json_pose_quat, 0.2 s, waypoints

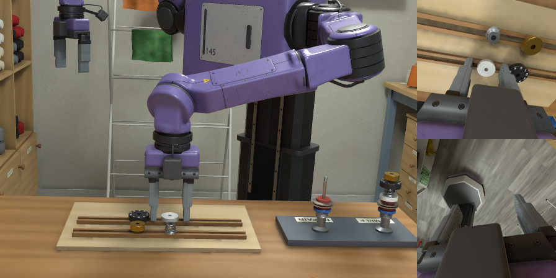R 362 -340 219, 0 0 -100, 0 -100 0, 94. L 545 235 30, 0 0 -100, 73 -68 0, 48. Base. Camera 1221 926 420, -72 -65 -25, -68 73 5
{"right": {"position": [0.362, -0.340, 0.219], "rotation": [0.000, 1.000, 0.000, 0.000], "gripper": 0.094}, "left": {"position": [0.545, 0.235, 0.030], "rotation": [0.001, -0.917, -0.398, 0.000], "gripper": 0.048}, "base": [0.000, 0.000, 0.000]}

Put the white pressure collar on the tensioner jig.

{"left": {"position": [0.545, 0.234, 0.029], "rotation": [0.000, -0.917, -0.398, -0.001]}}
